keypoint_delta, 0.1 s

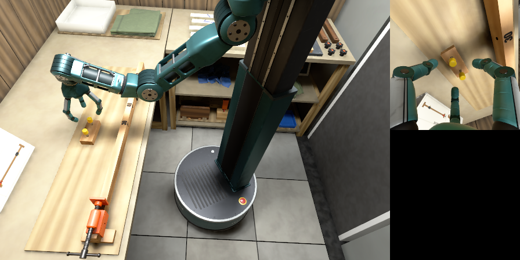R -396 724 631, 6 99 -13, 47 -14 -87, 79, tips 0 -47 153, 41 24 152, -42 24 152. Base. Camera 843, 4 79 61, 100 -5 0

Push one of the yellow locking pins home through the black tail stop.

R501505501501499495497501503t500503500i498499500m502499500 B500500500
